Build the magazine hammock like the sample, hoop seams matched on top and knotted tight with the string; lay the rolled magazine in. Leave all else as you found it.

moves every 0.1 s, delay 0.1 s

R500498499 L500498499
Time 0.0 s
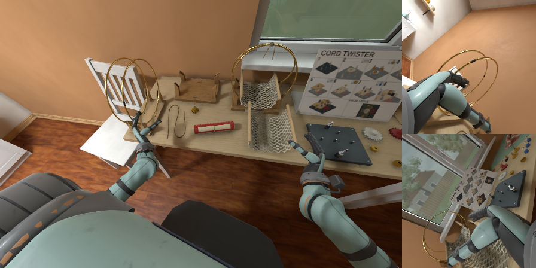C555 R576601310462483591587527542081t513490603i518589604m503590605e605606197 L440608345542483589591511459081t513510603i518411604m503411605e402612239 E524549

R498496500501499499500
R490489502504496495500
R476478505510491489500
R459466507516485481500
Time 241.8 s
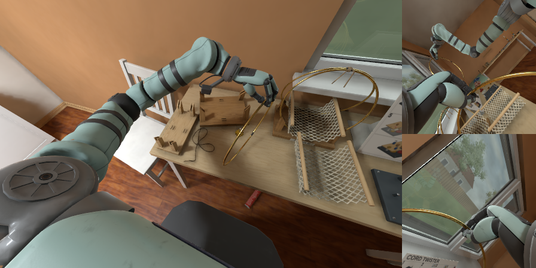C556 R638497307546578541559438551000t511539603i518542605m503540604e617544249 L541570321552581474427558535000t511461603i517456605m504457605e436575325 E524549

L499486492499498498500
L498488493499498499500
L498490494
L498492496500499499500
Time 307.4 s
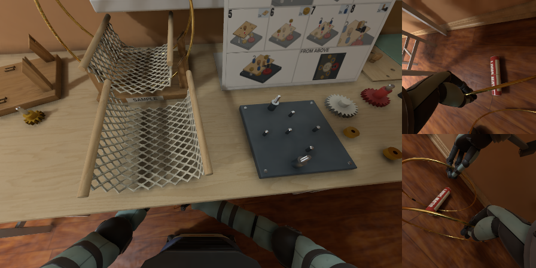C561 R494696273505598479486522597000t512547600i517535602m504538605e558616229 L464695291535588468587457475000t509458602i517460604m503456606e442614235 E500532

R485498498501503501500
R489498498
R493498498501502500500
R495498499
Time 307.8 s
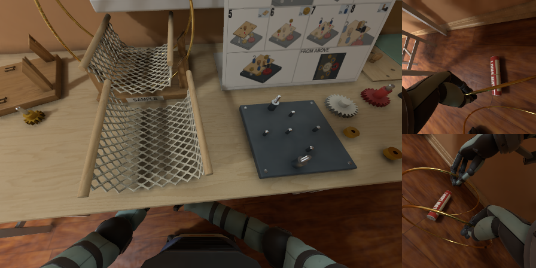C561 R488696273503598480489521597000t512547600i517535602m504538605e551616228 L464695291535588468587457475000t509458602i517460604m503456606e442614235 E500532

R498498500
hold
hold
hold
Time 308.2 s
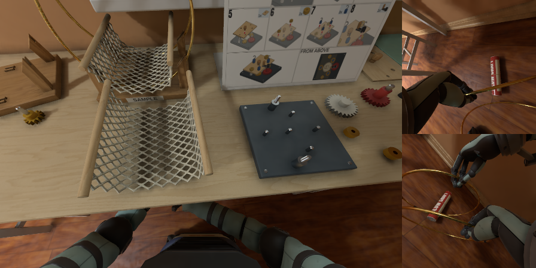C561 R487696273503598480490520597000t512547600i517535602m504538605e549616228 L464695291535588468587457475000t509458602i517460604m503456606e442614235 E500532

R500498499
R501499499
hold
R501498500
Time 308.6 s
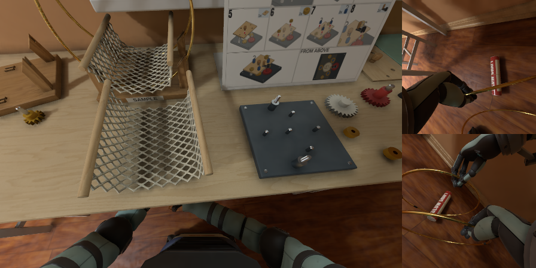C561 R488696273503598480490520597000t512547600i517535602m504538605e549616228 L464695291535588468587457475000t509458602i517460604m503456606e442614235 E500532

hold
hold
Re501499506
Re503496515
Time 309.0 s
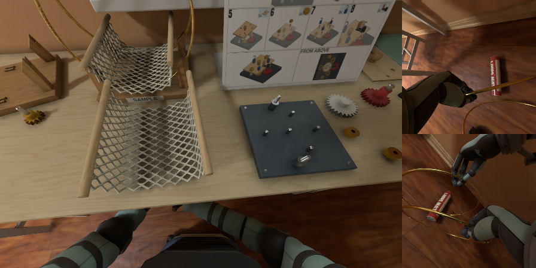C561 R488696273503598480490520597000t512547600i517535602m504538605e549616228 L464695291535588468587457475000t509458602i517460604m503456606e442614235 E500532

R500498500e505493523
Re504491527
Re503489527
R500497500499500501500e500488527
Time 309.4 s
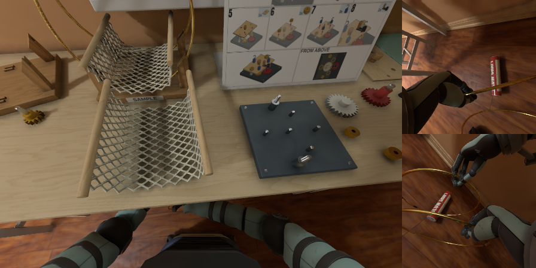C561 R487696272503598480490520598000t512547600i517535602m504538604e551613236 L464695291535588468587457475000t509458602i517460604m503456606e442614235 E500532

Re499490519
hold
hold
hold
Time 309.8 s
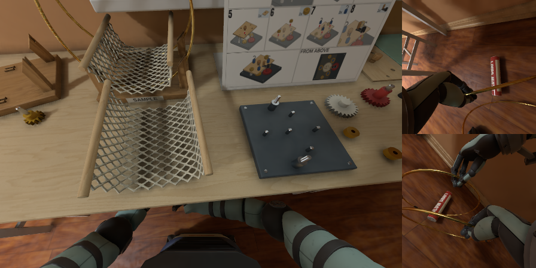C561 R488696273502598480490521597000t512547600i517535602m504538604e552610244 L464695291535588468587457475000t509458602i517460604m503456606e442614235 E500532

R502498499 L501497499 B500500501
R505498498500501500500 L505497499500501500500 B502500505
R508497496500502500500 L509497498500503500500 B504499510
R509498495500503500500 L511498498500503500500 B506499514
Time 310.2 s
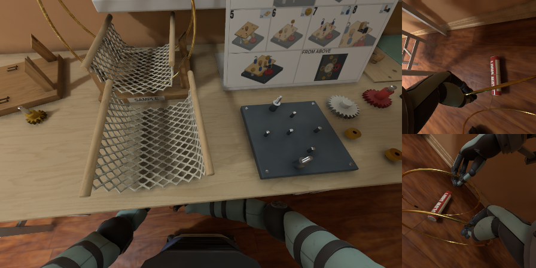C560 R489696272502598479491521597000t512547600i517535602m504538604e553610243 L465695291535588468586457474000t509458602i517460604m503456606e443615235 E500532

R511498495500504500500 L513498497501503500500 B507499517
R511498494500504500500 L513497497501503500500 B507499518
R510498494501503500500 L512497497500503500500 B506500516
R508498495501502500500 L510497497500503500500 B505500512
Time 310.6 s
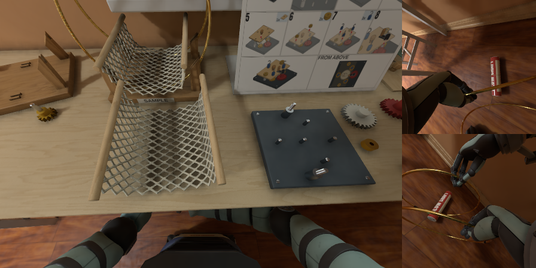C561 R493696270501598479497521598000t512547600i517535602m504538604e558611241 L470695289533588467585457470000t509458602i517460604m503456606e445614235 E500532

R506498497 L506497498 B503500508
hold
hold
L500498499
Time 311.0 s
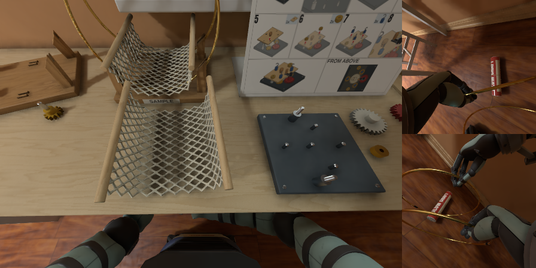C561 R495696269501598480498520598000t512547600i517535602m504538604e560612240 L473695289533588466584457468000t509458602i517460604m503456606e447614235 E500532

R500498500501500500500
R499498500502500501500
R497498500503499502500 L499496500499500499500
R496498501504498502500 L499496500499501499500
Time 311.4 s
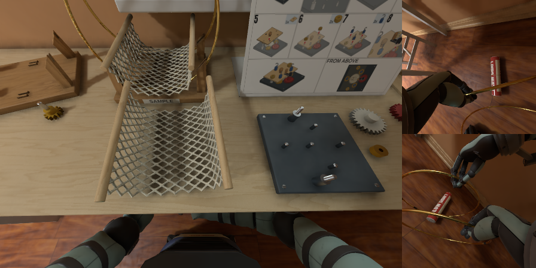C561 R495696269500598482497518598000t512547600i517535602m504538604e560612240 L473695289533588466584456468000t509458602i517460604m503456606e447614235 E500532

R496498501505498503500 L500497500499501499500
R495498501506498504500 L500497499498501499500
R493498501508497505500 L500496499498501499500
R492498502510497505500 L500496500498501498500
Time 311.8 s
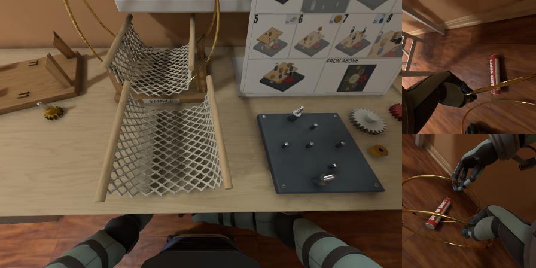C561 R493697270496599490493510599000t512547600i517535602m504538604e560613239 L473695288534586463583454468000t509458602i517460604m503456606e447614236 E500532

R491499503511497506500 L500496500498501498500
R490499503511496507500 L499496500498501499500
R490499503512496506500 L499496500498501499500
R490499504512497506500
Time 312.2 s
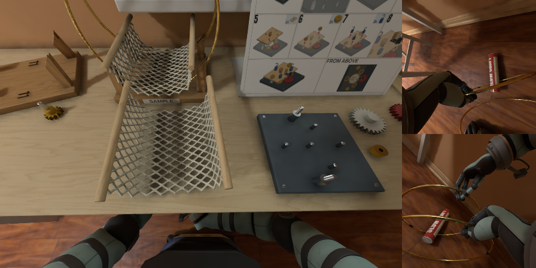C561 R488697272487599505488493599000t512547600i517535602m504538604e558613237 L473694289535584459581451469000t509458602i517460604m503456606e447613237 E500532

R490499504510497506500 L500497499499500499500
R491499505509497506500 L500497499499500499500
R491498506508497505500
R493498506507498504500
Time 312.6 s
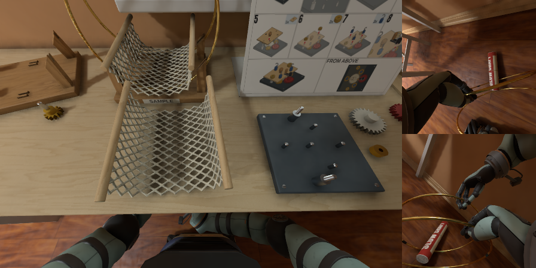C561 R483697275478596519485477596000t512547600i517535602m504538604e554614235 L473694288536583458581449469000t509458602i517460604m503456606e447613237 E500532

R493498506506499503500 L500497500500501500500
R494498507504499502500
R494498507503499502500 L499497499500500500500
R496498507
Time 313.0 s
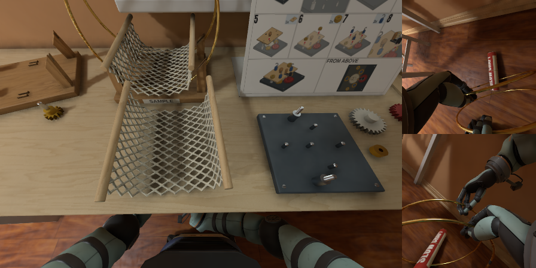C561 R480698278473593526484469594000t512547600i517535602m504538604e550614235 L473694289536583457580449469000t509458602i517460604m503456606e447613238 E500532

R496498506502500501500
R497498506
R498498505
R498497504
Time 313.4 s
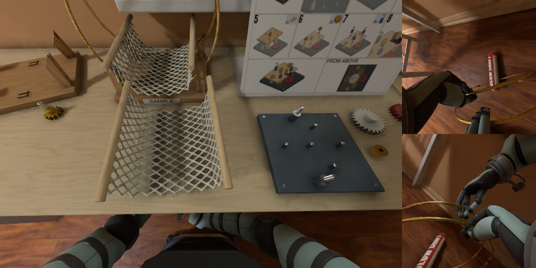C561 R479698281472592528484467593000t512547600i517535602m504538604e546613235 L473694288536583457580449469000t509458602i517460604m503456606e447613237 E500532

R499497502
R500498501
R500498501
L500497500
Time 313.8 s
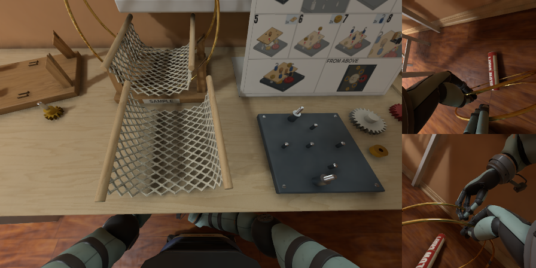C561 R478698282472592528484467593000t512547600i517535602m504538604e544613236 L473694288536583457580449469000t509458602i517460604m503456606e447613237 E500532

hold
hold
hold
hold
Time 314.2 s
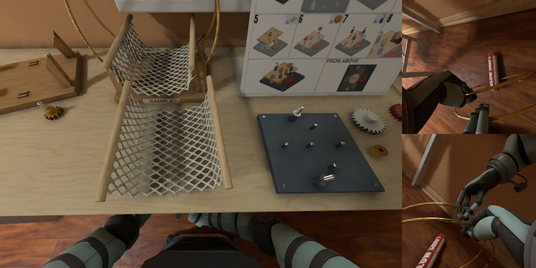C561 R478698283472592528484467593000t512547600i517535602m504538604e544612236 L473694288536583457580449469000t509458602i517460604m503456606e447613238 E500532

R500499499 L500498499
R500501499 L500500500
R500501499 L500501500
R500501500 L499501500
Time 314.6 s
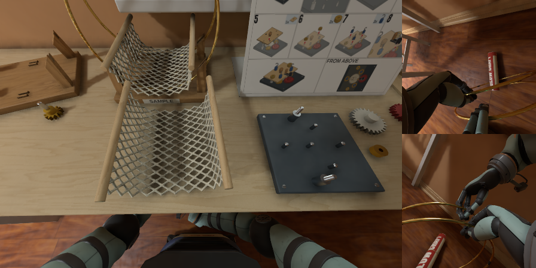C561 R478699282472592528484467593000t512547600i517535602m504538604e543612235 L473695289536583457580449469000t509458602i517460604m503456606e447613238 E500532

R501500500 L499501500
L500501501
L499500503501500501500
L498499505502500501500
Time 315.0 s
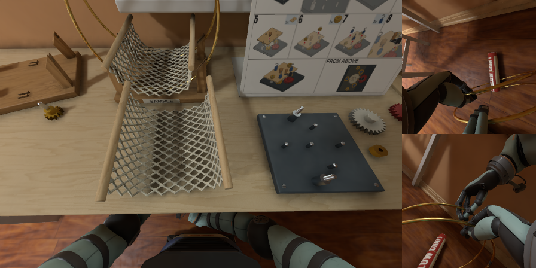C561 R478699283472592528484467593000t512547600i517535602m504538604e541612235 L473696289536583457580449469000t509458602i517460604m503456606e447612240 E500532

R499498500 L497498509504500502500
R497498501499500499500m500494496 L496499511505500503500
R495498503498499499500 L496499511506500504500
R494498504497499498500 L497499510506500504500
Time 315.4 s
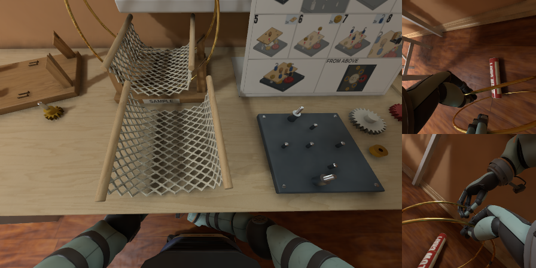C561 R477700283473593527484468593000t512547600i517535602m504538604e540612235 L471697294533587462582454466000t509458602i517460604m503456606e447611242 E500532

R494497504497500498500 L498499509505500503500
R493497504497500498500 L498499506504500503500
R494497504498500498500m501492496 L499499503503500502500
R496497503498500499500 L500498501503500502500
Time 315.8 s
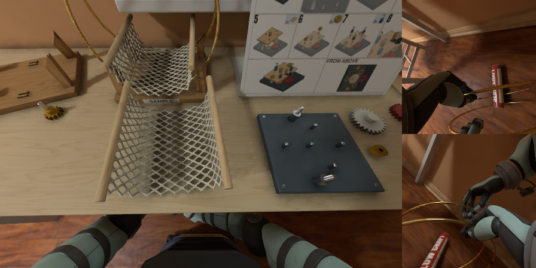C561 R474700285476594522482473595000t512547600i517535602m503539604e536610236 L470697297529590468584460463000t509458602i517460604m503456606e448610244 E500532

R497497501499500499500
R499497501
R500497500
hold
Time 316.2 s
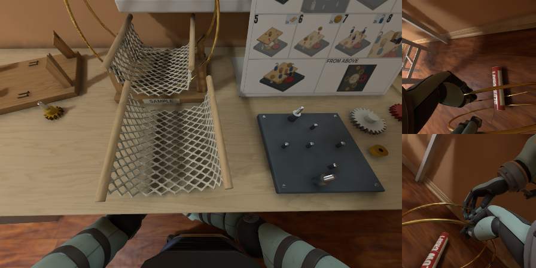C561 R473700286477595521482474595000t511547600i517535602m503538605e534609236 L470698298527591470585462463000t509458602i517460604m503456606e448610244 E500532

hold
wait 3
R500497500 L499497499
hold
R500497499
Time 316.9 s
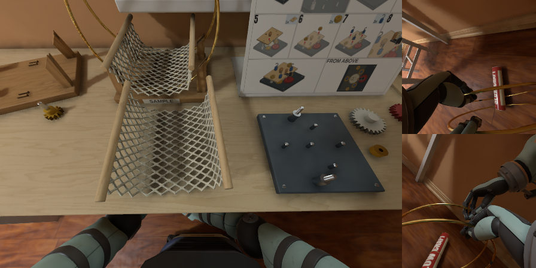C561 R473700286477595521482474595000t511547600i517535602m503538605e533609236 L470697298528591470585462463000t509458602i517460604m503456606e448610243 E500532

hold
hold
hold
R500496500499500500500
hold
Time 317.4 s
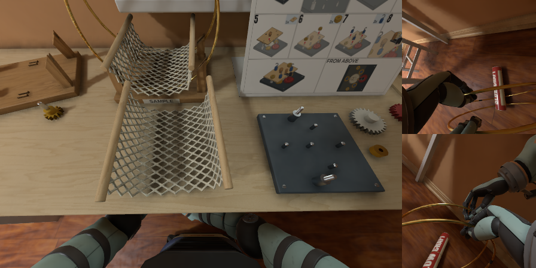C561 R473700286477595521482475595000t511547600i517535602m503538605e533609236 L470697298528591470585462463000t509458602i517460604m503456606e448610243 E500532

hold
R501497500
R501496500
hold
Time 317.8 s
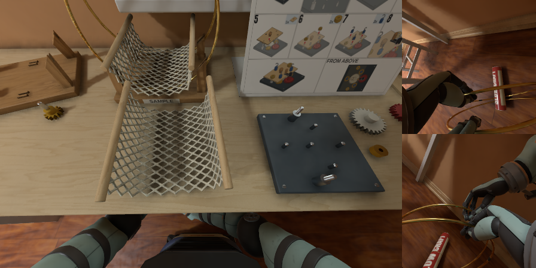C561 R472699286477595520482475595000t511547600i517535602m503538605e534609237 L470697298528591470585462463000t509458602i517460604m503456606e448610243 E500532

R500497500
R500496500
hold
R501496500
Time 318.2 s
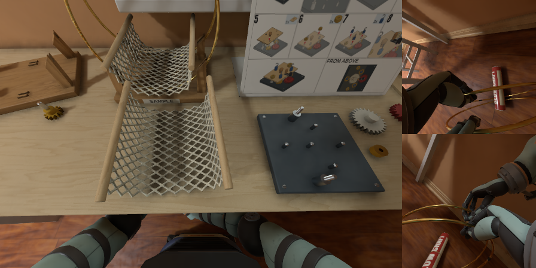C561 R472699286477595520482475595000t511547600i517535602m503538605e535609237 L470697298528591470585462463000t509458602i517460604m503456606e448610243 E500532

R501495500
R501494499
R500493499
R500493499e503499506
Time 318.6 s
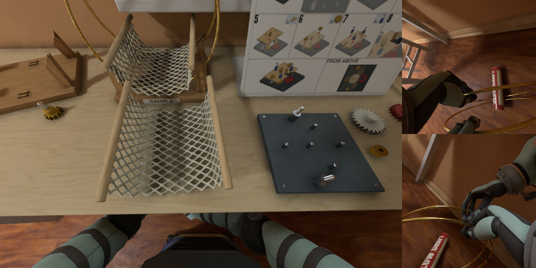C561 R472698286477595520482475595000t511547600i517535602m503538605e536610238 L470697298528591470585462463000t509458602i517460604m503456606e448610243 E500532

R501494500
R501494499
R501494499
hold
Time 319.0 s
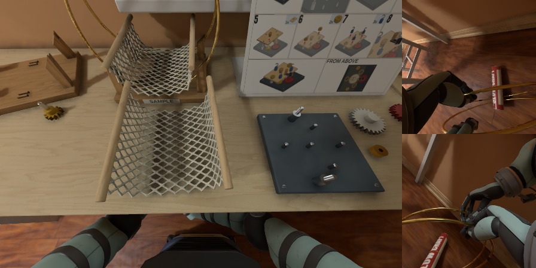C561 R473696286477595520482475595000t511547600i517535602m503538605e539609239 L470698298528591470585462463000t509458602i517460604m503456606e448610243 E500532

hold
hold
L499497501501500500500i500505498
L499496503502500501500
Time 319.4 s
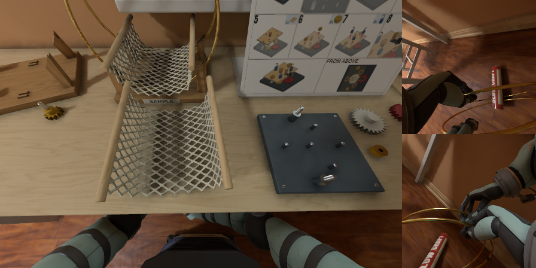C561 R473696286477595520482475595000t511547600i517535602m503538605e539610240 L470698298528591470585462463000t509458602i517460604m503456606e448610243 E500532

L499495504504500503500
L498496505505500503500
R500497500 L498496506505500503500
L498496507506499504500t498489495i499504498
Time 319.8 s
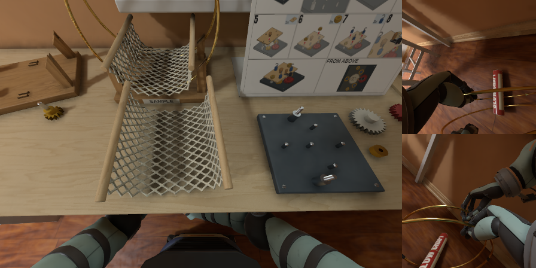C561 R473696286477595520482475595000t511547600i517535602m503538605e539610240 L469697300524594475586467460000t509458602i518460604m503456606e448610243 E500532

R500497501 L497496508507500505500
R500497501 L497496508507500505500
R499497501 L497496508506500504500i499505498
R500497502 L498497507506500504500t498490495
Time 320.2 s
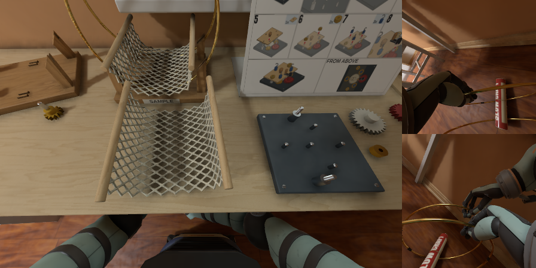C561 R472696287477595520482475595000t511547600i517535602m503538605e539609240 L467697304518597485588477458000t509457602i518460604m503456606e449610244 E500532

R500497502501500500500 L498497506505500503500
L498497505504500503500i499506498
L498497504504500503500
L499496503503500502500
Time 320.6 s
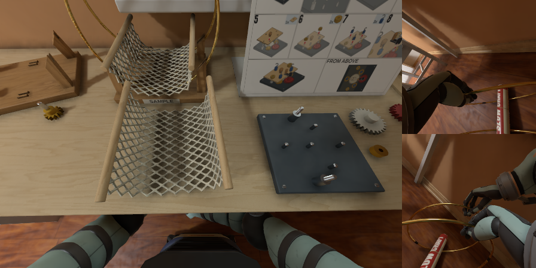C561 R472696288477595521482475595000t511547600i517535602m503538605e538609240 L466697307514599490589483457000t509458602i517459605m503456606e450609246 E500532

Li500507497
hold
hold
L500494499i499505498
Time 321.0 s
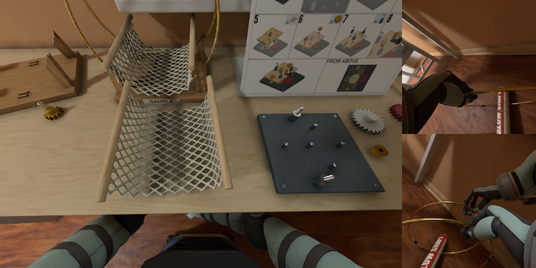C561 R472696287477595521482475595000t511547600i517535602m503538605e538609240 L466697308512599493589486457000t509458602i518460604m503456606e450608246 E500532

L500491499i499504498
R501496499 L500489499
R501496498 L500489499i499505498
R502497496 L500491498
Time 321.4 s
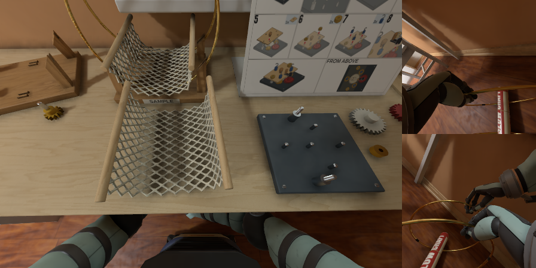C561 R472695287477595521482475595000t511548600i517535602m503538605e538609240 L466694308512599493589486457000t509458602i518460604m503456606e449610245 E500532

R502496495 L500493498
R502495495 L500494498
R502494495 L500494499i499506497
R502494496 L500494498
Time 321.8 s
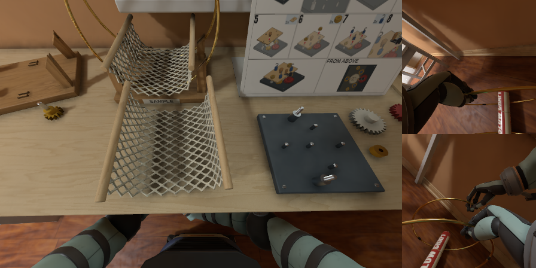C561 R473695285477595521482475595000t511548600i517535602m503538605e541610240 L466692308512599493589486457000t509458602i518459605m503456606e448611243 E500532

R501494496 L501494498t499490495
R501495497 L501494499i499505498
R501496498 L500495499
hold
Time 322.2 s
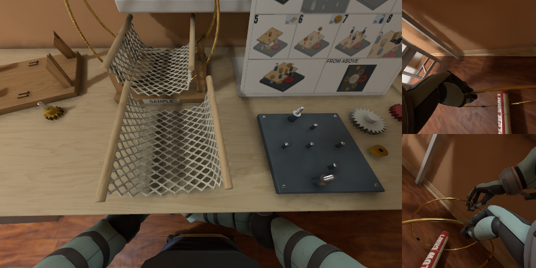C561 R473693284477595521482475595000t511548600i517535602m503538605e543611240 L466691307512599493589486457000t509457602i518460604m503456606e447611242 E500532

hold
hold
hold
hold
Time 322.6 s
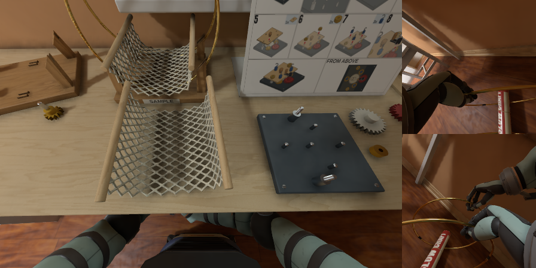C561 R473693284477595521482475595000t511548599i517535602m503538605e544611240 L466691307512599493589486457000t509458602i518460604m503456606e447611242 E500532

L500496499
hold
L500496499
L500496499
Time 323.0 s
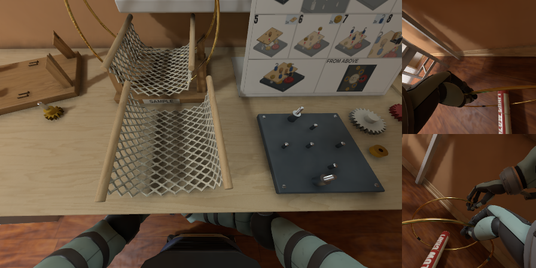C561 R473693284477595521482475595000t511548599i517535602m503538605e544611240 L466691307512599493589486457000t509458602i518460604m503456606e447611241 E500532

L500496499
L500496499
hold
hold
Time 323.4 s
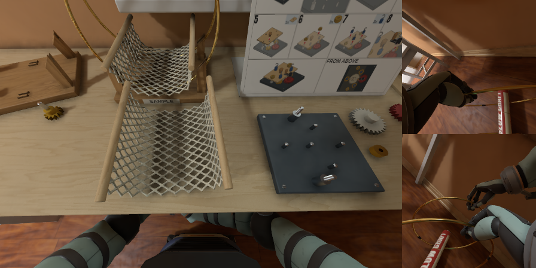C561 R473693284477595521482475595000t511548599i517535602m503538605e544611240 L466690307512599493589486457000t509458602i518460604m503456606e447612241 E500532

L500497500
hold
hold
hold
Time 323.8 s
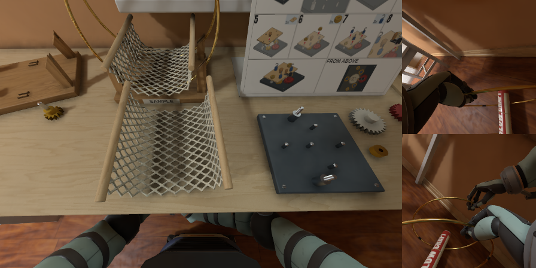C561 R473693284477595521482475595000t511548599i517535602m503538605e544611240 L466690307512599493589486457000t509458602i518460604m503456606e447612241 E500532

hold
hold
B497500501
B495500501
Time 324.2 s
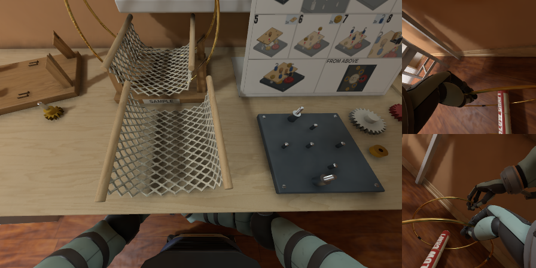C561 R473693284477595521482475595000t511548599i517535602m503538605e544611240 L466690307512599493589486457000t509458602i518460604m503456606e447612241 E500532

B492500500
B490500500
B489500500
B488500500
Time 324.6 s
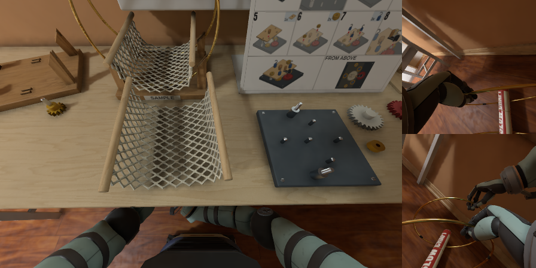C561 R473693284477595521482475595000t511548599i517535602m503538605e544611240 L466690307512599493589486457000t509458602i518460604m503456606e447612242 E500532

B486500500
B485500500
B485500500
B485500500
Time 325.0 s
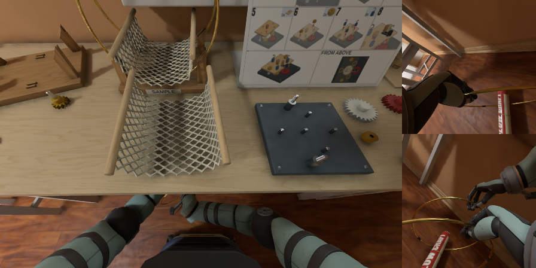C561 R473693284477595521482475595000t511548599i517535602m503538605e544611240 L466690307512599493589486457000t509458602i518460604m503456606e447612242 E500532

B485500500
B485500500
B486500500
B488500500
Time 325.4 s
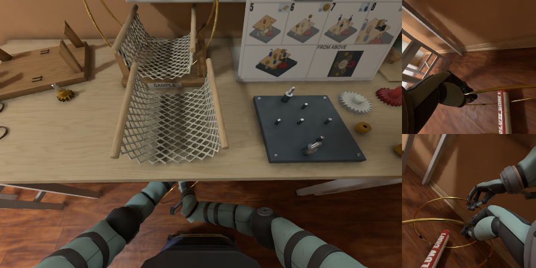C561 R473693284477595521482475595000t511548599i517535602m503538605e544611240 L466690307512599493589486457000t509458602i518460604m503456606e447612242 E500532

B490500501
B492500501
B494500500
B496500500
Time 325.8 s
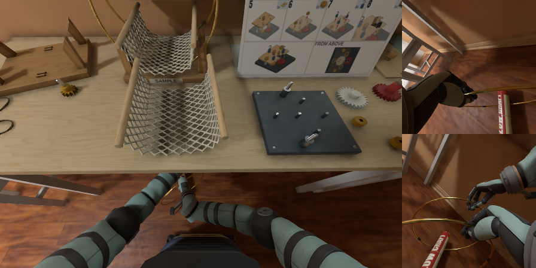C561 R473693284477595521482475595000t511548599i517535602m503538605e544611240 L466690308512599493589486457000t509458602i518460604m503456606e447612242 E500532

hold
hold
hold
L500498499
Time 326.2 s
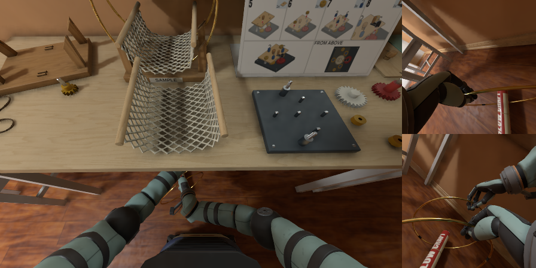C561 R473693284477595521482475595000t511548599i517535602m503538605e544611240 L466690307512599493589486457000t509458602i518460604m503456606e447612241 E500532

hold
hold
hold
hold
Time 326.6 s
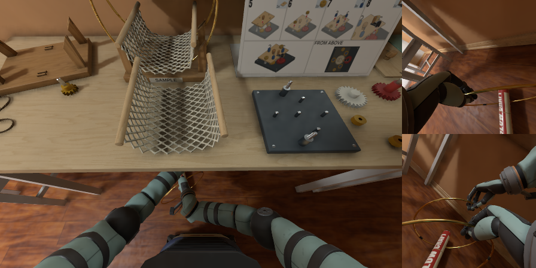C561 R473693284477595521482475595000t511548599i517535602m503538605e544611240 L466690307512599493589486457000t509458602i518460604m503456606e447612241 E500532

hold
hold
hold
hold
